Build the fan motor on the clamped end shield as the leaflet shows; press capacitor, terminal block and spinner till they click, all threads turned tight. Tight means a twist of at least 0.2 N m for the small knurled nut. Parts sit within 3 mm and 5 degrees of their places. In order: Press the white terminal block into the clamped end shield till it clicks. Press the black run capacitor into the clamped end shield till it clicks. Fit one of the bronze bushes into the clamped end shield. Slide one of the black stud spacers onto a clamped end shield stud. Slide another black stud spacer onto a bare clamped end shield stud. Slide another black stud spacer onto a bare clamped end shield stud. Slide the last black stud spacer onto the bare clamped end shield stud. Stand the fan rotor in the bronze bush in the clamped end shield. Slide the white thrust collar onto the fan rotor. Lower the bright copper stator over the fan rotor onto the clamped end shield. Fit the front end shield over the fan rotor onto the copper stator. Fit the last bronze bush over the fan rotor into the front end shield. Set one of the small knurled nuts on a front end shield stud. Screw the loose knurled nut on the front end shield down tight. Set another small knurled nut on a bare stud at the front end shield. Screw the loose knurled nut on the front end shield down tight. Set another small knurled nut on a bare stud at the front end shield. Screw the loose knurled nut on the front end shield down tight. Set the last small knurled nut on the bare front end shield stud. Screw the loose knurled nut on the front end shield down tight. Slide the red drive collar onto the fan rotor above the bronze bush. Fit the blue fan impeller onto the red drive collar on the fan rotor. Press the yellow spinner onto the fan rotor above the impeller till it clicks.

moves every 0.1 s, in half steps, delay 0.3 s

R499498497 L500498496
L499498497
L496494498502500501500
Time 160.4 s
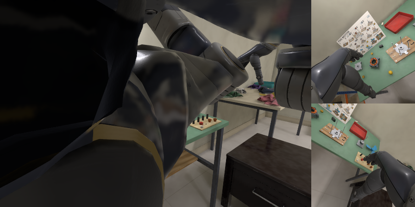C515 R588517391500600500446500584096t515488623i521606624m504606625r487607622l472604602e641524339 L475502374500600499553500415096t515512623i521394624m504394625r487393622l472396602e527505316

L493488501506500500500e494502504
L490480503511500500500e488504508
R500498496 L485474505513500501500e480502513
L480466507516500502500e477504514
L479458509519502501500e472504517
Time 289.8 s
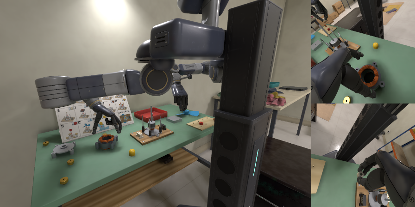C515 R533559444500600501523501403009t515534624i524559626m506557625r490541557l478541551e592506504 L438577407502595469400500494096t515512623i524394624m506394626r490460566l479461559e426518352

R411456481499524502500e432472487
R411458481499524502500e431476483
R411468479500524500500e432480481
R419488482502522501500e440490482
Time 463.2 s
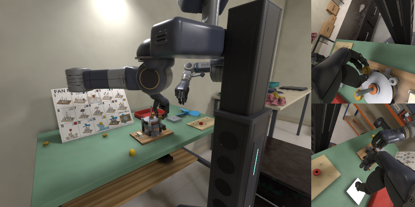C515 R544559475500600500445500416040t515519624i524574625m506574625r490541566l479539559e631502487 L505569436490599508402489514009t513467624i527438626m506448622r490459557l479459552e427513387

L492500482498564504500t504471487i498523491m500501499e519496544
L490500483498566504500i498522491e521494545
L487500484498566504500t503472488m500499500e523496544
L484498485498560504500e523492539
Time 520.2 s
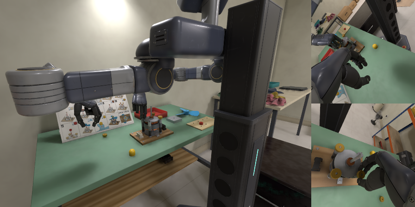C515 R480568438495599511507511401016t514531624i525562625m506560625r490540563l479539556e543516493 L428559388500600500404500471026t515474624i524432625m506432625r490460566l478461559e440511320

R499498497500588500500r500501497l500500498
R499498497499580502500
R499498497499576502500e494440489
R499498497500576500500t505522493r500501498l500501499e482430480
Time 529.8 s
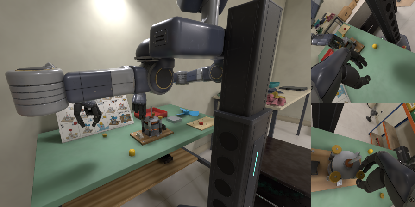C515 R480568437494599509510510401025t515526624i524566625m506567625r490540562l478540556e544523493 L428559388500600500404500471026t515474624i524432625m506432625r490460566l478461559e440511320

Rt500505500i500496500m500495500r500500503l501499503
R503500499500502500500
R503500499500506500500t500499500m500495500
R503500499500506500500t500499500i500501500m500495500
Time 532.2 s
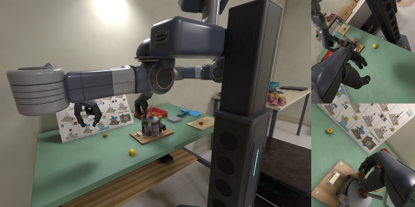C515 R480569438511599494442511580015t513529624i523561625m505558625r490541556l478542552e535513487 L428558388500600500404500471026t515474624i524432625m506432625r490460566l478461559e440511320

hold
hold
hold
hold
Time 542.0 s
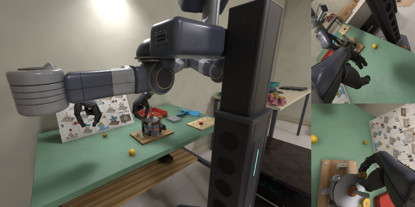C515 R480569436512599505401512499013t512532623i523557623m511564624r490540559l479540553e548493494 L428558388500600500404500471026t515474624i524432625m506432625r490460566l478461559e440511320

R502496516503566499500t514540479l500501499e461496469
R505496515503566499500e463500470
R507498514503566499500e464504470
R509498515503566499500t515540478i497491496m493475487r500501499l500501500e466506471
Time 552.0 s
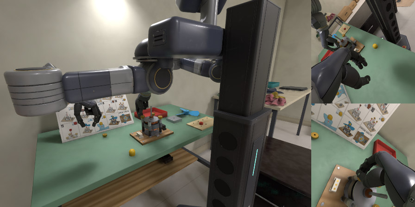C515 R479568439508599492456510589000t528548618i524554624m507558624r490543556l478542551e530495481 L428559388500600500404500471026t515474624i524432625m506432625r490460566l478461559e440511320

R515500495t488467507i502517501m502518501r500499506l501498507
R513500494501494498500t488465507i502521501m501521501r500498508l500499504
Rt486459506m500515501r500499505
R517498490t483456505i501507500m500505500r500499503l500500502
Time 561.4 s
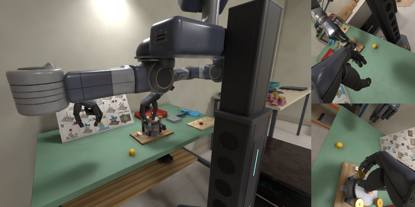C515 R490567424503600502407504463020t515528625i524564626m505563626r490543556l478542551e555512499 L428558388500600500404500471040t515481624i524426625m507426625r490460566l478461559e440511320

R505500498504406500500
R505500498502404501500r500500503l501498503e464530481
R504500500500402500500t500501500m501500500r500499504l501499504
R504498500500402500500r500499504e448514468
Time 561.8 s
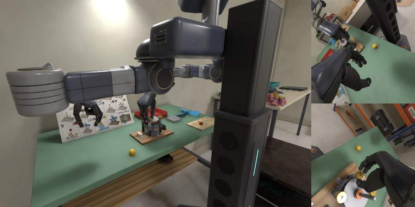C515 R490566423501599511449510415024t515526625i524566625m505565626r490543557l478541551e553513498 L428558388500600500404500471040t515481624i524426625m507426625r490460566l478461559e440511320

R506502500499402502500r500500503
R506510502500402500500r500500502l500500502e440496456
R504512502500418500500r500500502e449482462
R502506501502456501500r500500502l500500502
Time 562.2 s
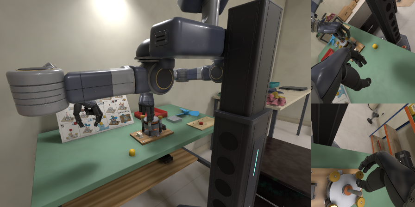C515 R490566423493599509519510402024t515527625i524566626m506566626r490541561l479539556e543518493 L428558388500600500404500471040t515481624i524426625m507426625r490460566l478461559e440511320

Rt500501500r500500502
Rr500499501l500500502
Rr500499501
Ri499494500m500494500r500499501
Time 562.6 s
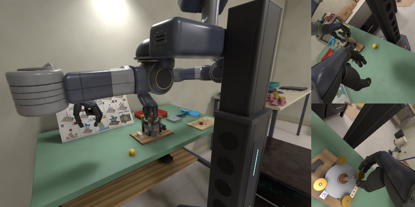C515 R491568423489599504568510428024t515527625i524566626m506566626r490541564l478539558e534516486 L428559388500600500404500471040t515481624i524426625m507426625r490460566l478461559e440511320

R503498499500502500500l501500500
R503498499500504500500i500494500m500494500
R502500501499506502500t501504499i500498499m500498499
R502500501499506502500t501512497i499495498m500496497r500500499l500500499
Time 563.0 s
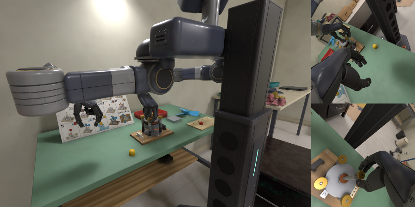C515 R491568423489599504568510428023t515527625i524565626m506565626r490540566l478539560e533516486 L428558388500600500404500471040t515481624i524426625m507426625r490460566l478461559e440511320

R502500501500506500500t502519495i498492497m499492496r500500497l500500497
R503498499500524500500t502521494i498490497m499490496l501500497
R501498498500566500500r500500497e539500531
R501498498500600500500i498489497r500500497l501501497
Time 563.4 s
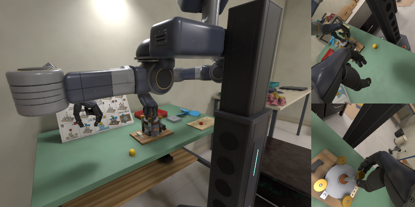C515 R491568423489599504566511425019t515528624i524562626m507562625r490540566l479539559e534516486 L428558388500600500404500471040t515481624i524426625m507426625r490460566l478461559e440511320

R501498498500612500500i498489496e564490543
R499498497499610502500r500500497l500500498
R499498497499602502500t503520493r500500497l500500498e545450527
R498498499500592500500
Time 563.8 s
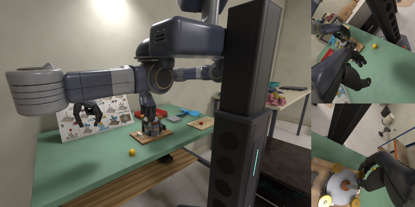C515 R490568423493599509527511404017t514529624i524561626m506561625r490540562l479539556e542517492 L428558388500600500404500471040t515481624i524426625m507426625r490460566l478461559e440511320

R498498499500586500500e517436507
R500498500499582502500r499501498l500501499
R500498500499580502500e494498498
R500498500500586500500e476572495
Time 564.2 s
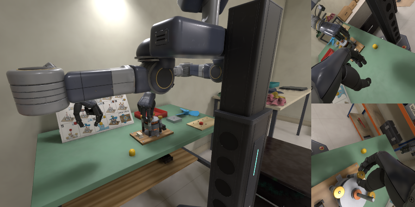C515 R490568423501599512453511413017t514529624i524561625m506561625r491540558l479540553e552507498 L428558388500600500404500471040t515481624i524426625m507426625r490460566l478461559e440511320

R500498500500596500500i499491497r500502499l500501499e460604482
R500498500500578500500e459576475
R500498500500540500500
hold
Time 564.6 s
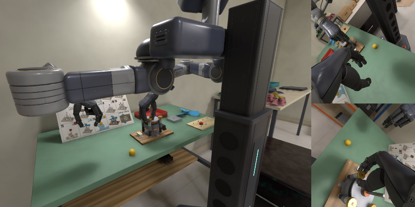C515 R490568424507599510410511457017t514529624i524560625m506561625r490541557l478541552e551508497 L428558388500600500404500471040t515481624i524426625m507426625r490460566l478461559e440511320

hold
hold
R501498498500498500500t502511497i499496499m500495498
R503496499500488500500t499500500i500499500m500499500
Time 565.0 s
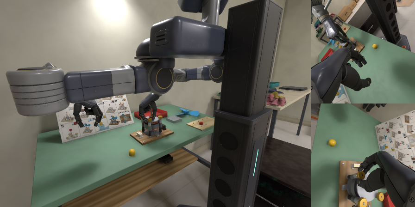C515 R490568424510599506401510492016t514529624i524560625m506561625r490542556l478542551e545518494 L428558388500600500404500471040t515481624i524426625m507426625r490460566l478461559e440511320

R503492499501456498500t500499500i500502500m500502500e526484517
R503488497501424498500t500498500i500503500m500503500e537482521
R505490498500410500500t500498500i500503500m500503500e537498520
R504494500500408500500e525512512
R504498500500410500500t501501500i500503500m500503500r500498502l500499502
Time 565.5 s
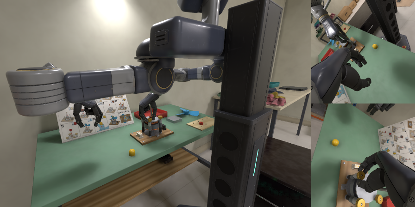C515 R490567423509599508403511477020t513526625i525560625m506561626r490542556l478542551e548516496 L428559388500600500404500471040t515481624i524426625m507426625r490460566l478461559e440511320

R505500498498408499500t501502500r500498506l500499503
R507500499498404499500t501502500i499502500l501497504
R506500500500398500500l501499505e461518478
R506500500500390500500t501501500r500500502
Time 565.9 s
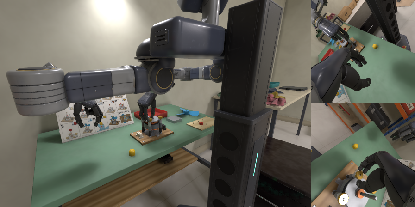C515 R490566424502599512439511421024t513525624i524564625m506565626r490542557l478541552e553517498 L428558388500600500404500471040t515481624i524426625m507426625r490460566l478461559e440511320

R504502502500384500500r500500502l500500503e433498458
R504510502500382500500r500500502e429482452
R504510502500408500500r500500502l500500502e447480461
R504504500500456500500r500500502e472492478
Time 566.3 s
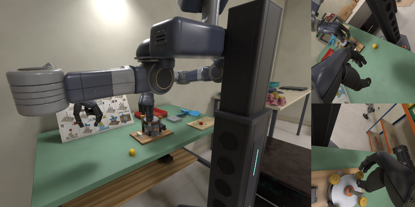C515 R491566423494599510512511401024t514527624i524566625m506566626r490540562l479539557e544522493 L428559388500600500404500471040t515481624i524426625m507426625r490460566l478461559e440511320

hold
hold
hold
R503500499502502501500t500506500i500495500m500494500
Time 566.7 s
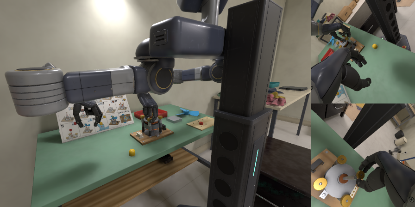C515 R491567423490599503568510428024t515527624i524566625m506566626r490540565l478539559e534519486 L428559388500600500404500471040t515481624i524426625m507426625r490460566l478461559e440511320

R501500498502504501500
R503500499500506500500t500501500i500495500m500494500
R503500499499506502500t500503499i500499499m500499499
R502500501499506502500t501511497i499496498m500496498r500500499l501500499
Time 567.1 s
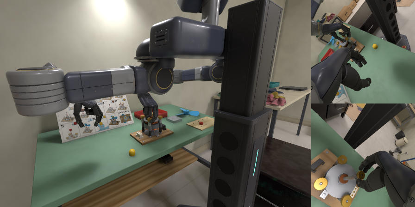C515 R491568423489599504568510427022t515528625i524565625m506565626r490540566l478539560e534519485 L428558388500600500404500471040t515481624i524426625m507426625r490460566l478461559e440511320

R502500501500514500500t502519495i499493498m500494497r500500497l501500497
R501500498500552500500t502523493i498489497m500491496
R501500498500592500500t503521493r500500497l500500497e556502542
R501498498500610500500t503521493r500500497l500500498
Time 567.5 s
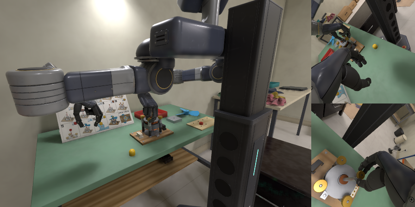C515 R491568423489599504565511425018t515529625i524563625m506561625r490540566l479539560e534520486 L428558388500600500404500471040t515481624i524426625m507426625r490460566l478461559e440511320

R501498498500612500500t503518494i498491497m499493497l501500498
R501500498499606502500t503520494i498490497m499492497r500500497l501501498e551482529
R499498497499598502500t503521493i498489497l500501498
R499498497500592500500r500501497l500500498
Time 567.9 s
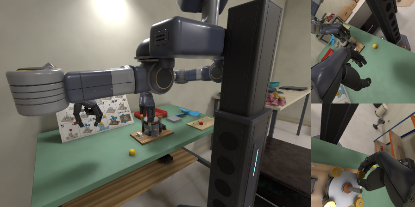C515 R490568424494599510512511401016t514531624i524562625m507561625r490540562l479539556e544520493 L428558388500600500404500471040t515481624i524426625m507426625r490460566l478461559e440511320

R501500498500590500500l500500498e506500502
R501500498500590500500e492556488
R498498499500598500500e473608465
R497498501500604500500t505521493r499501499l500501499e458604450
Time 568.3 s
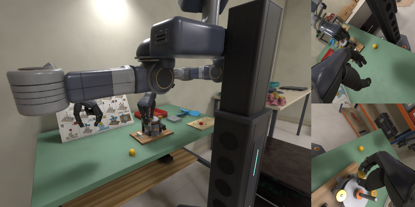C515 R490568424503599512441511420016t514530625i524562626m506560625r490540559l479540553e553515498 L428558388500600500404500471040t515481624i524426625m507426625r490460566l478461559e440511320

R500498500501572503500
R500498500502528501500
Rr500502499l500501499
hold
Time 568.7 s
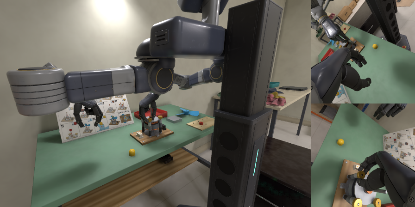C515 R490568424510599506403511479016t514530625i524561626m506560625r490541557l479541552e548532492 L428558388500600500404500471040t515481624i524426625m507426625r490460566l478461559e440511320

Rt503518494i498492497m500494497
Rt501507498i499497499m500498499r500499500
R501498498502492501500t500499500i500501500m500501500l500499501
R502494496503454499500t500498500i500502500m500502500e519490516
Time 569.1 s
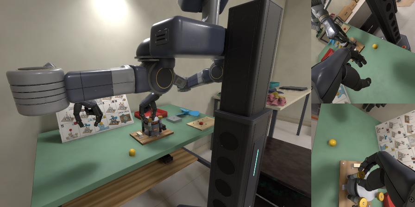C515 R490568424510599505401510491016t514530625i524561626m506560625r490543556l478542551e547533491 L428558388500600500404500471040t515481624i524426625m507426625r490460566l478461559e440511320

R504488495501412498500t500498500i500503500m500504500e534440538
R505490498500400500500t500498500i500504500m500503500e536402545
R506494502500404500500e523414529
R504498502498408499500
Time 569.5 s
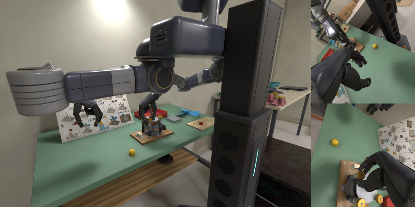C515 R490567423509599508403511477020t514527625i524562626m506562625r490542556l478541551e548532492 L428559388500600500404500471040t515481624i524426625m507426625r490460566l478461559e440511320

R504500502498406499500t500501500m500502500r500499504l501499503e485514490
R504500500498402499500
R506498500500396500500t501502500m501501500r500499507
R506500500500388500500l501498503e438508462
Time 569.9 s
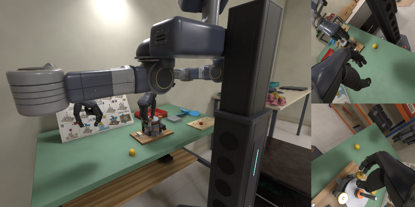C515 R490566423502599512443511418025t514525625i524566626m506564625r490542556l478541551e553518498 L428558388500600500404500471040t515481624i524426625m507426625r490460566l478461559e440511320

R506506500500384500500r500500504l501498503
R504510502500386500500r500500502e432492451
R504508500500422500500r500500502l500500502
R504504500502468501500t500501499
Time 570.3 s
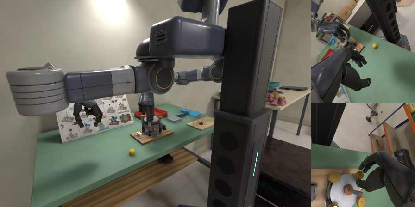C515 R490566423493599509518511402024t515527625i524566626m506566625r490540563l479539555e543522492 L428559388500600500404500471040t515481624i524426625m507426625r490460566l478461559e440511320

R504502502502494501500
Rl500501501
Rt500503500i500497500m500497500l500501501
R503498499500502500500t500504500i500494500m500495500
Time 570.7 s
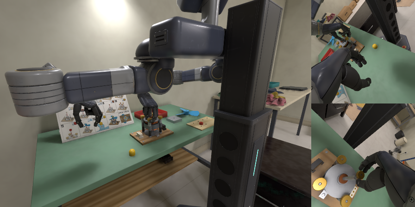C515 R491568423489599504568510428024t515527625i524566626m507566625r490540566l479538558e534521485 L428559388500600500404500471040t515481624i524426625m507426625r490460566l478461559e440511320

R503498499500504500500t500499500m500495500
R503498499500506500500t500499500m500495500
R502500501500506500500i500500499m500495500
R502500501502506501500t500503499i500497499m500499499
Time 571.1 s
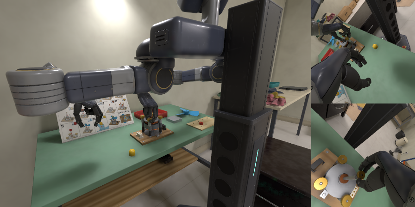C515 R491568423489599504568510427020t515528624i524564626m507563625r490540566l479539559e534521485 L428558388500600500404500471040t515481624i524426625m507426625r490460566l478461559e440511320

R502500501502508501500t501510498i499494499m499496498r500500499l500500499
R500500500500544500500t501517495i498490497m499493496r500500497l501500497
R500500500499588502500t502517495i498490497m499491496e551508538
R500498500499608502500t502517495i498489496r500500497l501501497
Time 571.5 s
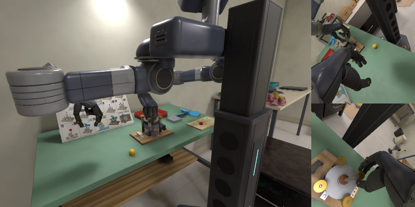C515 R491568423489599505565510425019t515527624i524562625m507560626r490540566l479539559e534521486 L428558388500600500404500471040t515481624i524426625m507426625r490460566l478461559e440511320

R500498500500612500500t503518495m500491497r500500497e563494541
R500498500500608500500t503519494i498488496m500491496l500500498
R500498500499602502500r500500497l500500498
R500498500499596502500l500500498e527470518
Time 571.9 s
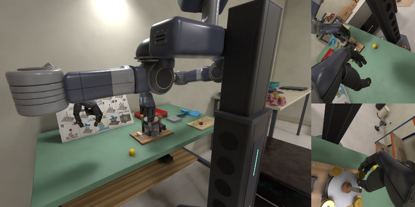C515 R490568423493599510516511402016t514529624i524561626m506559625r490540563l479540556e544523492 L428558388500600500404500471040t515481624i524426625m507426625r490460566l478461559e440511320

R501498498500592500500e509496506
R501498498500592500500r500501497l500501498e493558486
R501498498500600500500e475598466
R502498501500604500500e455570456
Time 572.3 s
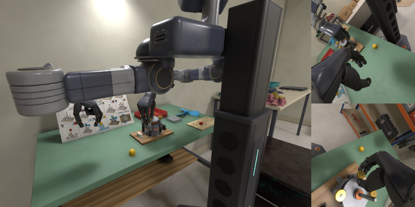C515 R490568424502599512442511419016t514529624i524561625m506559625r490540559l479540554e553518498 L428559388500600500404500471040t515481624i524426625m507426625r490460566l478461559e440511320

R500498500502574501500
R501498498502530501500t505520494r499501499l500501499
hold
hold
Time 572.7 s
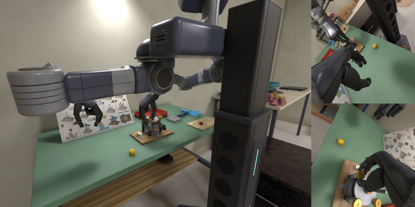C515 R490568424510599506403511479016t513529624i524560625m506559625r490541557l478541552e549532493 L428559388500600500404500471040t515481624i524426625m507426625r490460566l478461559e440511320

R503498497500496500500t503513497i499494498m500495498
R503496497500488500500t500502500i500499500m500499500
R504492495501450498500t499499500i500501500m500501500e521482517
R504488495503410499500t499498500i500502500m500503500e535430540
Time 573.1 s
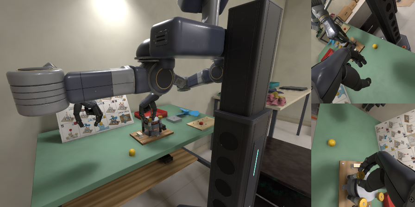C515 R490568424510599506401510492016t514529624i524560625m506559625r490542556l478542551e546533491 L428558388500600500404500471040t515481624i524426625m507426625r490460566l478461559e440511320

R506490496500400500500t500497499i500503499m500503499e533394541
R506494500498406499500i500503500e521420524
R504498502498408499500
R504500500497406501500t501502500i500503500m500503500r500500503l500499501
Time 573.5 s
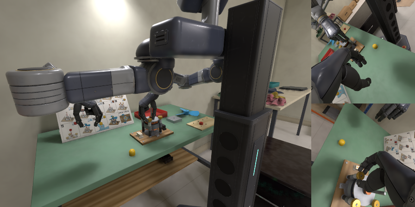C515 R490567423508599510411511457020t513526625i524562626m506561625r490542556l478542551e550526495 L428558388500600500404500471040t515481624i524426625m507426625r490460566l478461559e440511320

R506500500498402499500m500503501r500499504l501498505e469526481
R506500502500396500500m500503501r500498508l500498504
R506500500500388500500l501499505e440508463
R506506500500382500500t501501500l501499504
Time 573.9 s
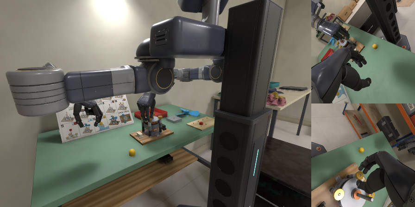C515 R490566423500599512461511409025t513524624i524565625m506563624r490542557l478542551e551519497 L428559388500600500404500471040t515481624i524426625m507426625r490460566l478461559e440511320

R504512502500386500500r500500502l501499504e433492451
R504508502500428500500r500500502l500500502e454494464
R502502501502474501500l500500501e484496487
hold
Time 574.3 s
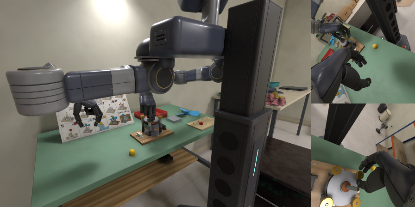C515 R491566423491599507541510409025t514527624i524567625m506566625r490540564l479539557e539521490 L428558388500600500404500471040t515481624i524426625m507426625r490460566l478461559e440511320

R504500500
R504500500500500500500t500502500i500497500m500496500
R503500499500502500500t500501500i500496500m500495500
R503498499500504500500t500499500i500496500m500495500
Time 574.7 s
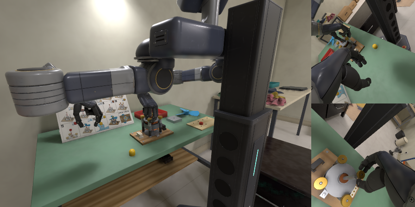C515 R491568423489599504568510427024t515527624i524567625m506566625r490540566l479539559e534520485 L428559388500600500404500471040t515481624i524426625m507426625r490460566l478461559e440511320

R503498499500506500500i500496500m500495500
R503500499500506500500i500496500m500499499
R502500501500506500500i500495500m500500499
R502500501501510503500t501504500i499499500m500497499
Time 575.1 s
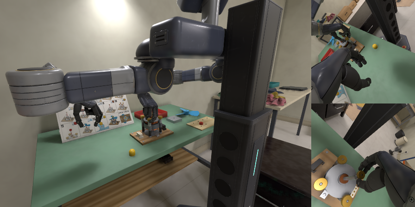C515 R491568423489599504567510427021t515527624i524563625m506562626r490540566l479539559e534520485 L428559388500600500404500471040t515481624i524426625m507426625r490460566l478461559e440511320

R500500500501548503500t501512498i498496498m500493498r500501498l500500498
R500500500500590500500t502519495i498492497m500490496r500500497l501500497e551506538
R500500500500610500500t502519494i498490496m500489495
R500498500500614500500r500500497l501501497e563492541
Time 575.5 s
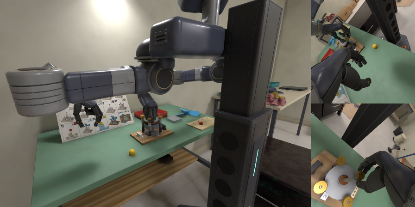C515 R491568423489599505563511423020t515526624i524561626m506561625r490540566l479539559e535521486 L428558388500600500404500471040t515481624i524426625m507426625r490460566l478461559e440511320

R500498500499608502500t501517495r500500497
R500498500499600502500l500501498e541472525
R500498500499594502500i499492497r500500497l500500498
R500498500500590500500e507506503
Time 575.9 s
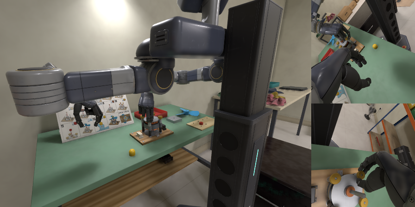C515 R490568423496599512492511401017t515528624i524560625m507560625r490540563l479539556e547521495 L428559388500600500404500471040t515481624i524426625m507426625r490460566l478461559e440511320

R500498500500590500500r500501497l500501498e491562485
R500498500500598500500e474606463
R502498501500604500500e458600449
R502498501500572500500t503518494i498493498r500501498l500501499
